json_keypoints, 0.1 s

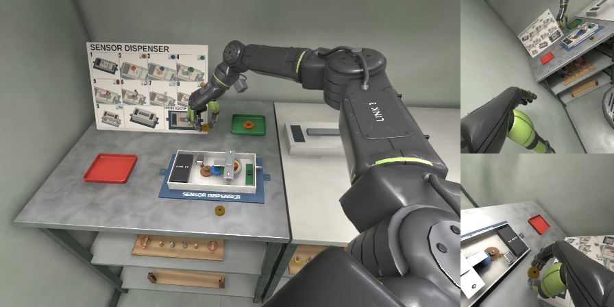R 580 -308 909, 0 0 -100, 39 92 0, 19, tips 15 29 124, 23 63 125, 7 63 125, -10 43 57, -22 41 52. L 268 414 1074, 0 0 -100, -85 53 0, 96, tips 15 12 123, 21 -106 124, 4 -106 125, -13 -107 122, -28 -104 102. Base. Head -36 45. Camera 87 -47 1341, 57 -41 -71, -59 -81 0
{"right": {"points": [579.0, -308.2, 1029.5, 571.8, -326.1, 909.4, 587.2, -289.9, 909.6], "thumb": [15.2, 28.5, 124.3], "index": [23.3, 63.1, 125.2], "middle": [6.5, 62.6, 125.1], "ring": [-10.3, 43.1, 56.7], "little": [-22.2, 41.1, 51.6]}, "left": {"points": [268.7, 414.2, 1194.5, 219.0, 444.7, 1074.6, 317.7, 383.7, 1074.3], "thumb": [15.0, 12.0, 123.1], "index": [21.1, -105.7, 124.2], "middle": [4.0, -106.2, 125.3], "ring": [-12.5, -106.9, 121.5], "little": [-28.1, -104.4, 102.2]}, "base": [0.0, 0.0, 0.000], "head": [-0.628, 0.788]}

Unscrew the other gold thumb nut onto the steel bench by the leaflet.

{"right": {"points": [593.0, -304.7, 1025.5, 586.2, -313.0, 905.3, 602.2, -295.0, 905.6], "thumb": [15.8, 35.8, 122.5], "index": [22.6, 59.0, 124.1], "middle": [6.5, 59.4, 123.8], "ring": [-10.4, 43.2, 56.6], "little": [-21.8, 41.1, 51.8]}, "left": {"points": [268.3, 414.3, 1194.9, 218.8, 444.8, 1075.0, 317.4, 383.7, 1074.8]}, "head": [-0.625, 0.788]}
